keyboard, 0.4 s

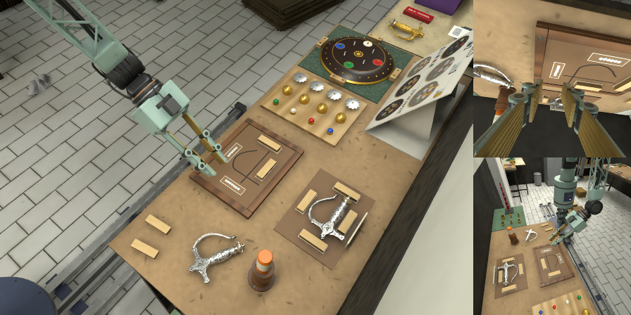R -66 795 542, 65 63 -43, 56 -2 83, 38. Base. Camera 1666, 0 82 58, 100 0 0

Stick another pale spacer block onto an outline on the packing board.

> a76 f1 s60 q2
